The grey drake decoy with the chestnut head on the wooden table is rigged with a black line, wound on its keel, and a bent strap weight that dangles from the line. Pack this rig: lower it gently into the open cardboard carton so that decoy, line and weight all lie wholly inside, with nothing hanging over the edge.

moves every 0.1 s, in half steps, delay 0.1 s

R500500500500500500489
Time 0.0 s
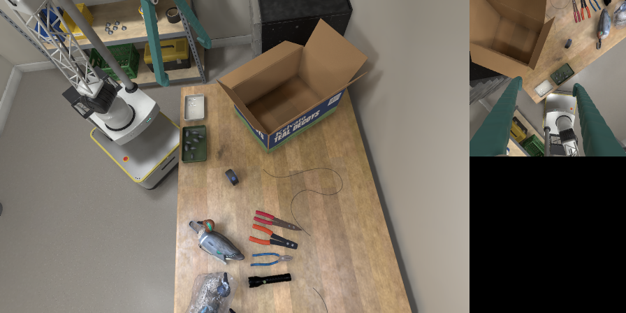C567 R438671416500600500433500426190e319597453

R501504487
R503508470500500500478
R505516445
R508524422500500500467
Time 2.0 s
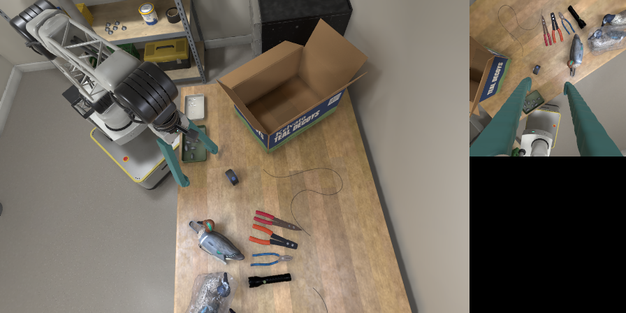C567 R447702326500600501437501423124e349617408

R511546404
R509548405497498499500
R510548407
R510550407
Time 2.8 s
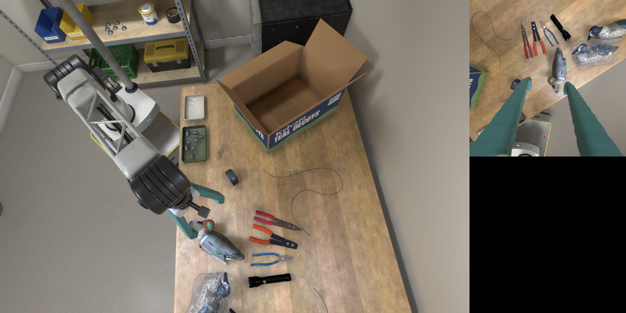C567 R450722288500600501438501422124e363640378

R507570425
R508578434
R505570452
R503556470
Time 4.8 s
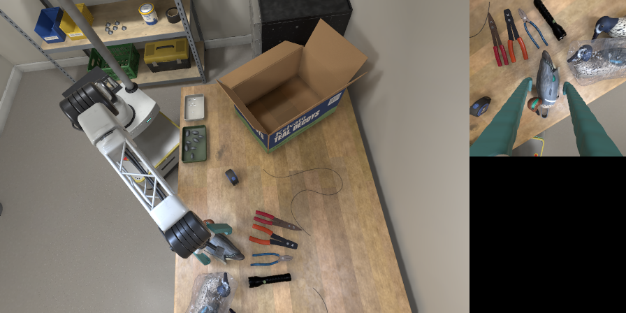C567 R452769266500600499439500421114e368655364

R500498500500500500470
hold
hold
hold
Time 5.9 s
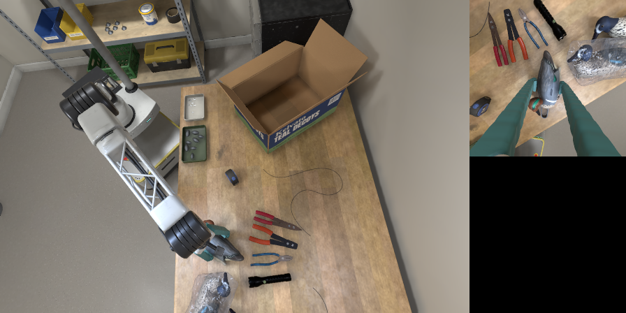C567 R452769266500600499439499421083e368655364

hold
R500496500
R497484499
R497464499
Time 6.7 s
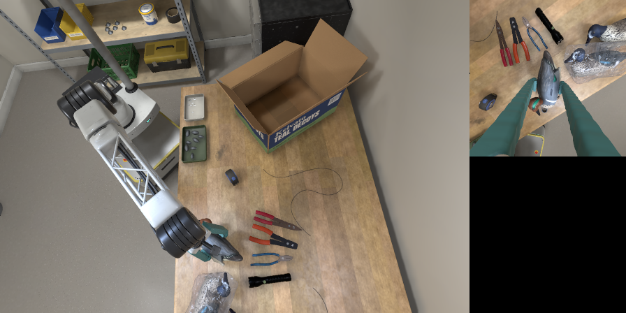C567 R452755266501600498439500421082e367653364

R503398501491500494500
R501398502489500490500
R503396505488500489500
R503396505486500490500
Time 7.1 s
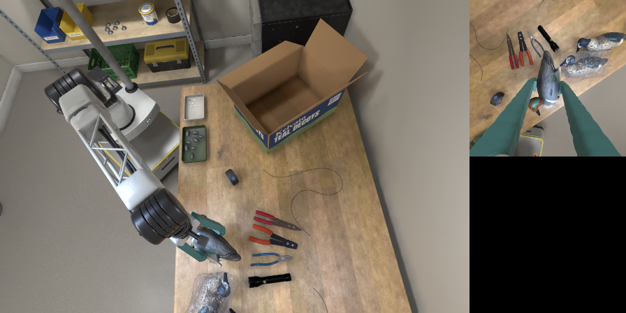C567 R452733266507599492439498421082e362645370

R504398507487500491500
R506396510489500490500
R507398512489500490500
R511400517489500490500
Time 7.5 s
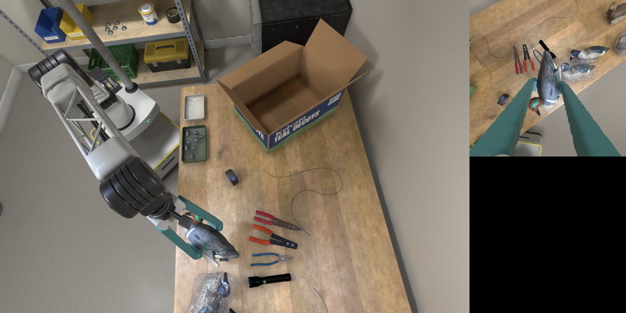C567 R454711268515598483439496421082e355635379

R514408522492500491500
R513416525494500494500
R512436523495498496500
R511458517
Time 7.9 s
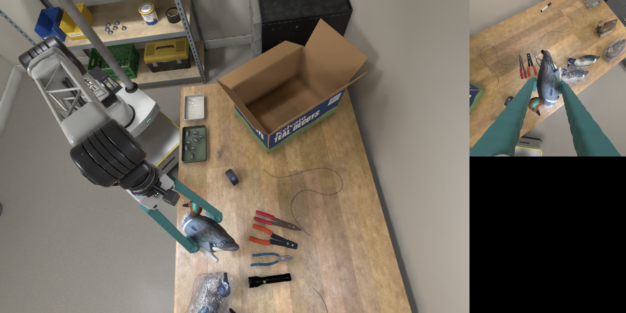C567 R456692273520595478439495421082e352629386

R505482508
R501496502
hold
hold
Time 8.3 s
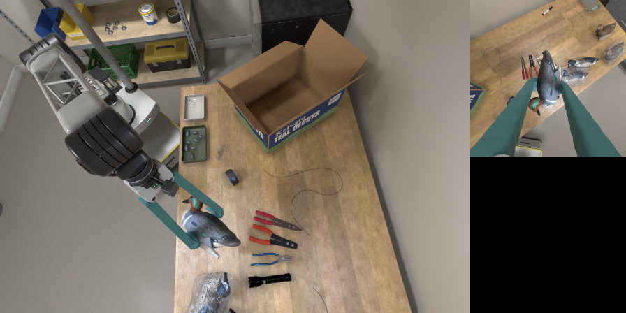C567 R457689274521595478439494421082e352628387

hold
hold
R504484507499500498500
R508470514
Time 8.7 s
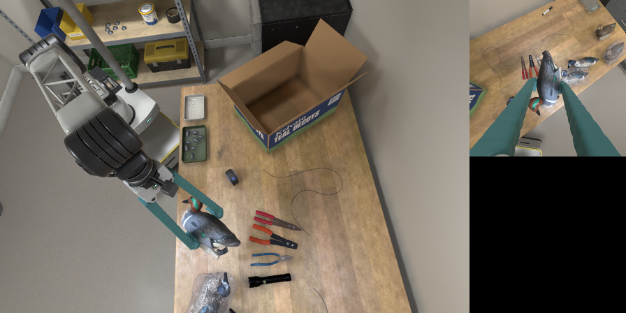C567 R458689274521595478439495421082e352628387

R513454525496496498500
R517444532495492496500
R522426543490490492500
R529418550487488491500
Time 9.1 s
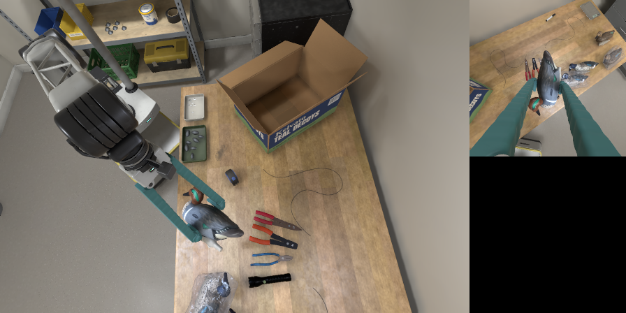C567 R461679280524594476442494419082e352627390

R532408558485484491500
R534412559484482489500
R536412562485482488500
R536414562485482488500
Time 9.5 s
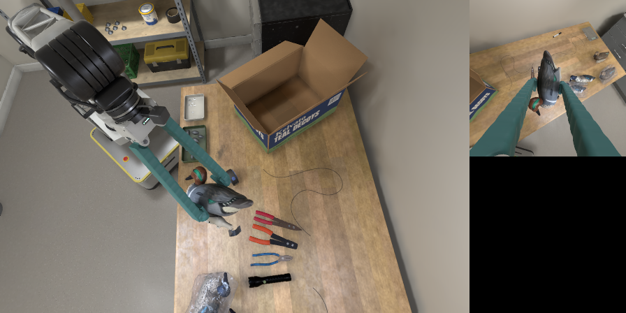C567 R468660292533589469451488414082e347618403

R539418565485480491500
R538420568486480492500
R541424573487480494500
R544430574487478494500
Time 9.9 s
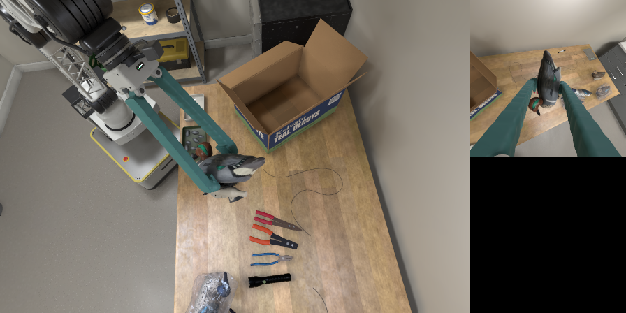C567 R477643306543583465463481409082e341612415

R546430577487478494500
R546436577487478494500
R546442582488476496500
R549446585488476496500
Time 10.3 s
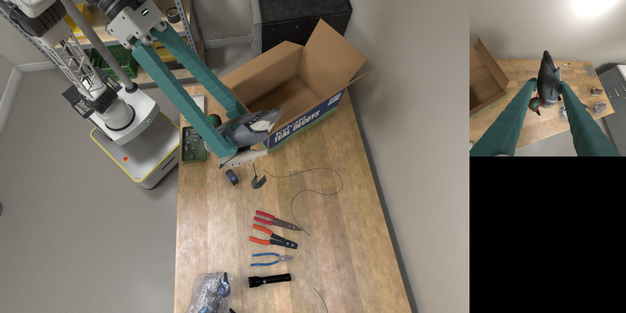C567 R487629323551578464477472407082e340609423

R551456586490478495500
R551460589491478496500
R551466593491476496500
R554476594492476498500
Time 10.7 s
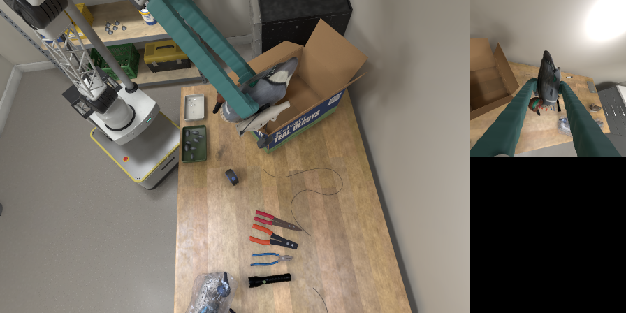C567 R498620342557575467492464407082e341607430

R554482594492478498500
R555492595493478500500
R555500595493478500500
R554506594496478500500
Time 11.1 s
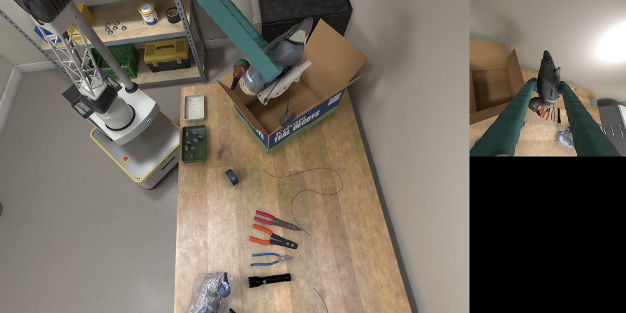C567 R511618363562573471507458409082e344607436

R553516592497480502500
R553524592497480502500
R551532589497480502500
R546536582498482504500
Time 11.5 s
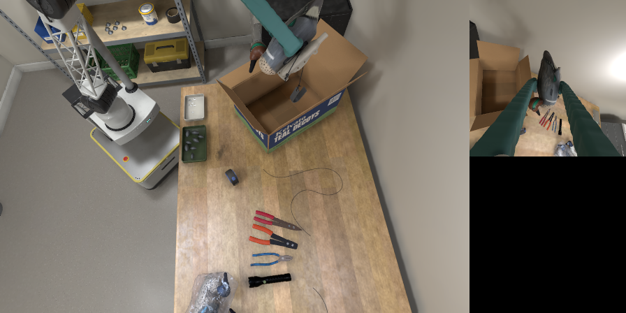C567 R523622383564574478521455413082e349608441

R539538570499486506500
R533534557500490504500
R523522540501492502500
R514516526500494500500
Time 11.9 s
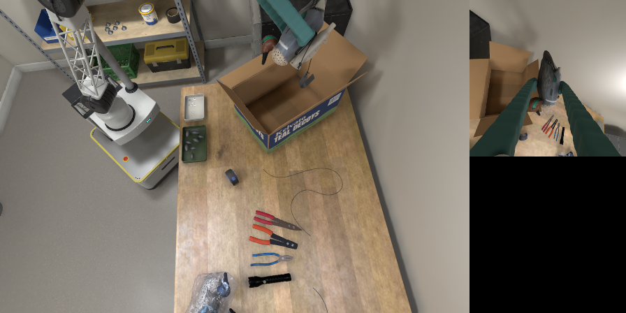C567 R531630397563576482530455416082e355611445

R506508513
hold
hold
hold
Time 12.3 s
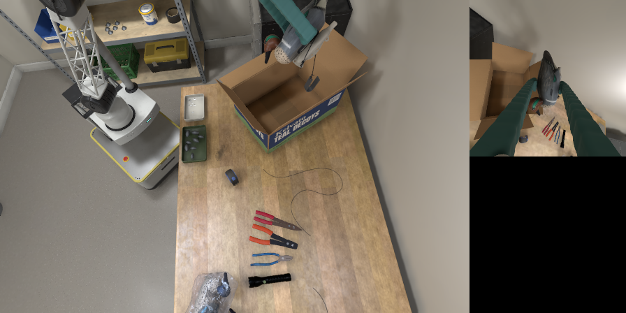C567 R532632400563576484532455417082e355611446

hold
hold
hold
R505506511500498500500
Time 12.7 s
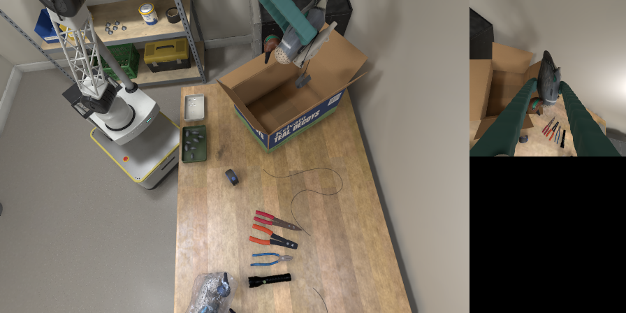C567 R532632400563576484532455417082e355611446

R512516523
R521530537503498501500
R527540547504496502500
R533558557503494505500
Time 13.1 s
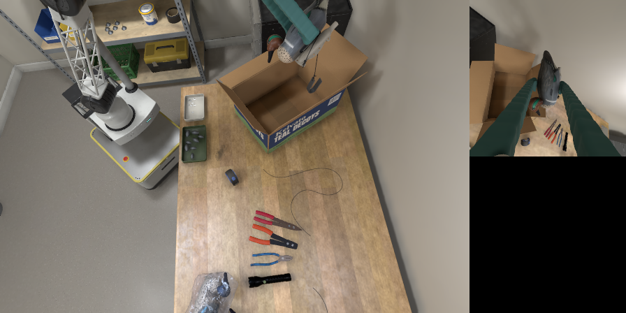C567 R535636404563577485533456416082e356611447

R535572563504494507500
R532578563504494510500
R531582556505494511500
R528588549504494514500
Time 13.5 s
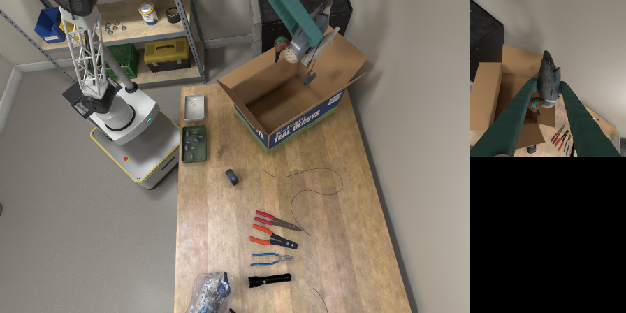C567 R543653419558581490540461417082e363614450

R524590542504496514500
R518596533504498514500
R513600525504498514500
R505602516503498517500
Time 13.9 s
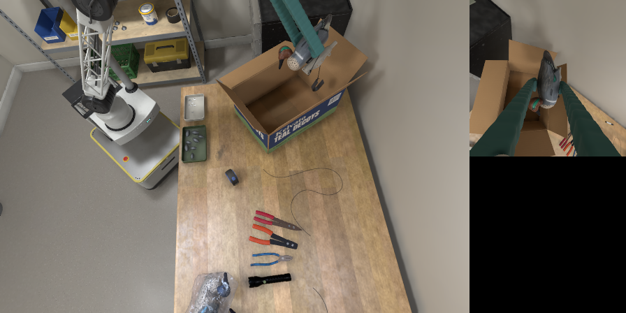C567 R548674427548587493545468417082e375621452

R500606507503500517500
R498604501503500517500
R497600499502500518500
R497594499501500516500
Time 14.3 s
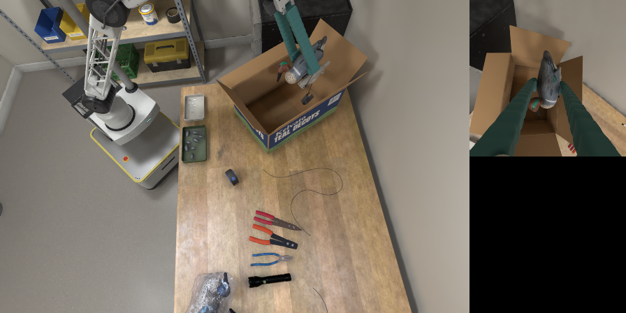C567 R549698429537593496549476416082e384628451

R500584500501500513500
R497572499503500512500
R493568500503500512500
R481566500500500512500
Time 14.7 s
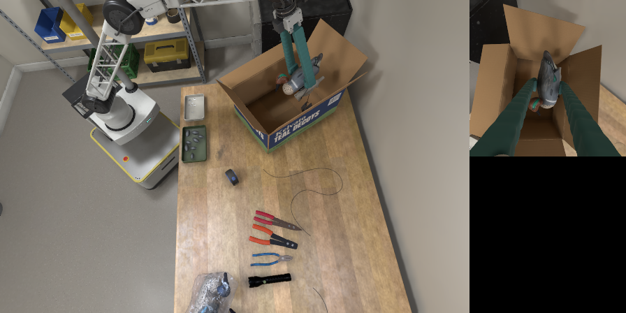C567 R549714429528596497551482416082e394635449

R467566500500500512500
R452572502501500516500
R440576502502500518500
R434580501503500520500
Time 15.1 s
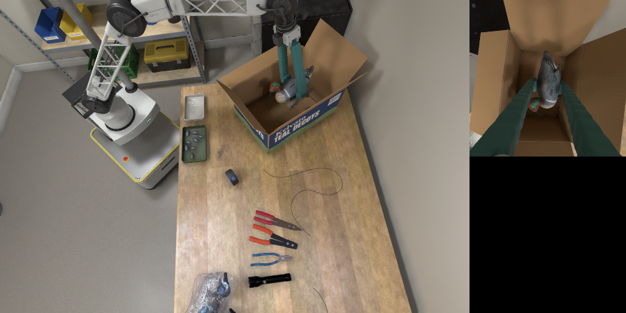C567 R541732429517599498553489416082e396637449

R434580501503500520500
R443586500502500518500
R453586501501500513500
R467576500501500509500
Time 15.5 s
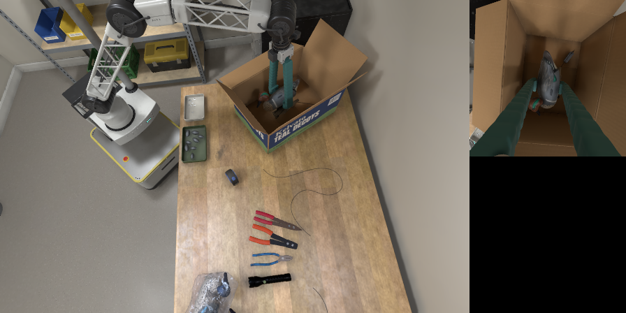C567 R528751429504600500554498416082e396637448

R478564499
R488550500499500503500
R496536500
R497526499
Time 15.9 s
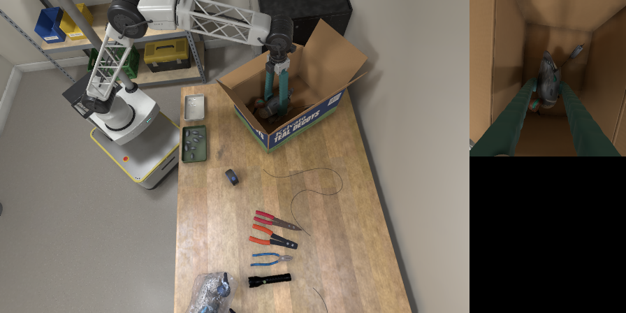C567 R524765429501600500554500416082e397638448

R497518499
R498510501
hold
R500502500501500502500
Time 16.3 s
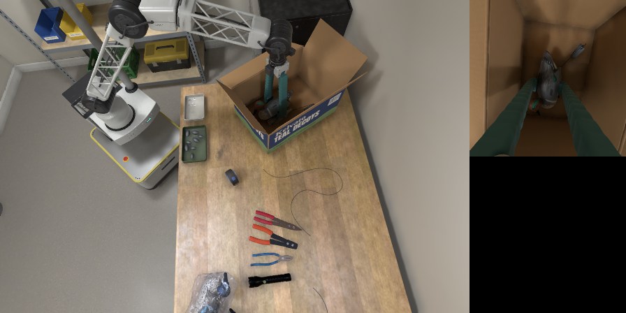C567 R523768429501600500554499416082e397639448

hold
hold
hold
R500506500501500502532
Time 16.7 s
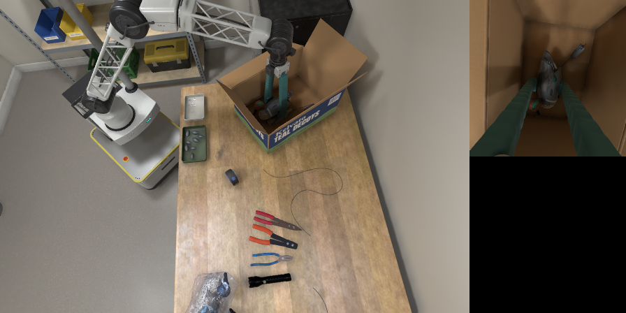C567 R523768430501600500554500416082e397639448

R498504501
R498488501
R498464501
R499430498
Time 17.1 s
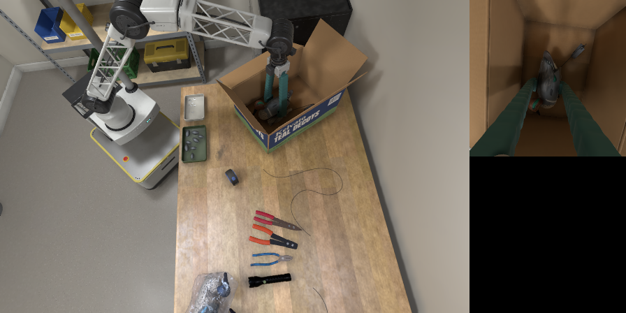C567 R523767430500600500554500416085e398639448

R499406498
R502398499499500498500
R503394501498500497500
R503392501499500494500
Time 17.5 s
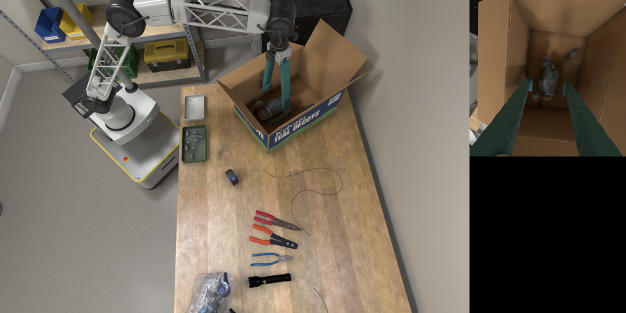C567 R524747429501600500554499416115e395637448

R503394501499500491500
R506394499499500487500
R509394499498500482500
R512394500497500480500
